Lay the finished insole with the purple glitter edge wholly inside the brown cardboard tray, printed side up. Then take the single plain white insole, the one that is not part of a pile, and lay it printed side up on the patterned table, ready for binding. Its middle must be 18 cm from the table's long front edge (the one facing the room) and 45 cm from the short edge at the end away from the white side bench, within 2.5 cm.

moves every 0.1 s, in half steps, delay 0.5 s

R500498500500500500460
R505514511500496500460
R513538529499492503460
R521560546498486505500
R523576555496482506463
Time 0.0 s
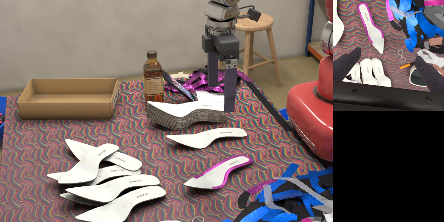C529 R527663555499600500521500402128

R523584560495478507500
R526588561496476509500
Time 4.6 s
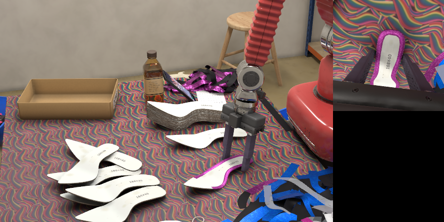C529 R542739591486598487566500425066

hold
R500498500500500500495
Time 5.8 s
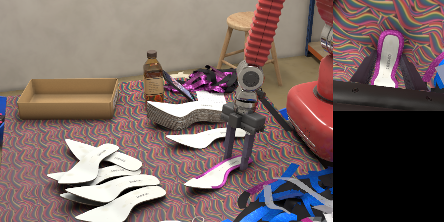C529 R542739591486598487566500425054

R497486504
hold
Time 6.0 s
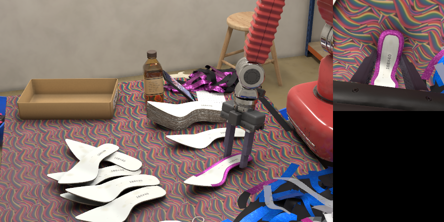C529 R542736591486598487566500425053

hold
hold
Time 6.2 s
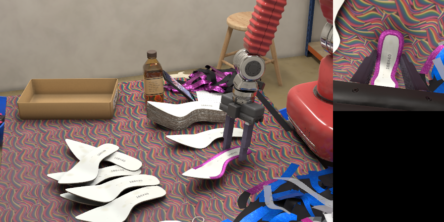C529 R541730592486598487566500425053

hold
hold
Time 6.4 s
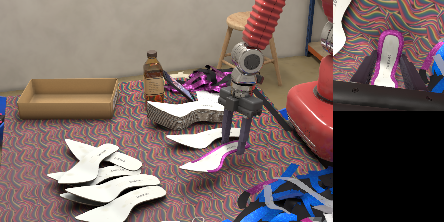C529 R540727593485598488565500424053

R502498499
hold
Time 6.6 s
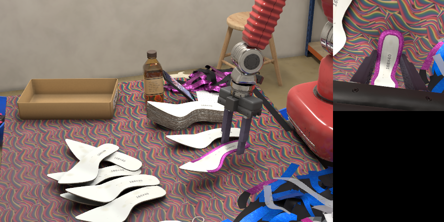C529 R540727593486598488565500424053

hold
hold
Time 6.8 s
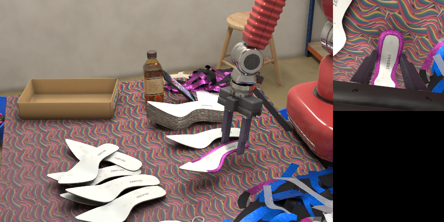C529 R540727593486598488565500424053

R481468516500504500500
R462440532500508500500
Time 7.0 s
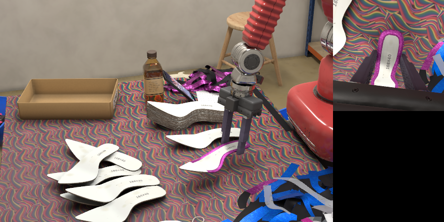C529 R540727593486598488565500424053

R445430546500512500500
R435436553500514500500
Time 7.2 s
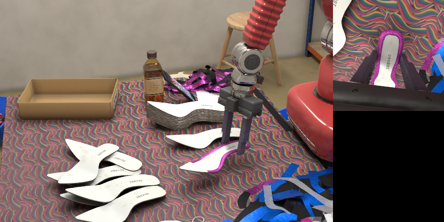C529 R540727593486598488565500424053

R427446559501514502500
R422454564501514502500
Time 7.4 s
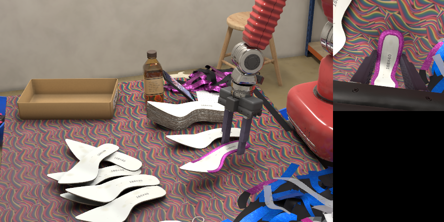C529 R540727593486598488565500424053

R420462567501516502500
R420468567501516502500
